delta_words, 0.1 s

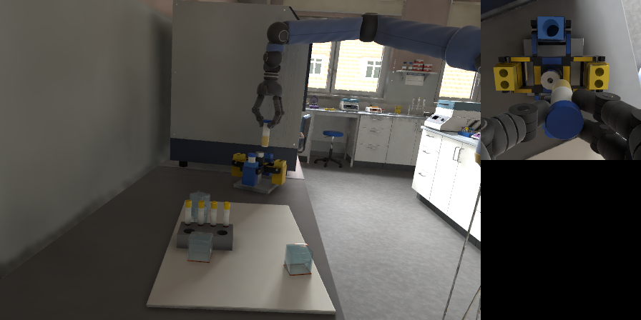R 123 176 1426, -1 100 -1, 88 0 -48, 19, tips 0 -21 176, 15 20 178, -15 21 178. Base. Camera 463, 2 24 97, 100 -7 0

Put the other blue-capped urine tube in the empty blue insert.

R right 12 down 9 away 51 cw 1 close 15t500507497i500494498m500496499 B500500500
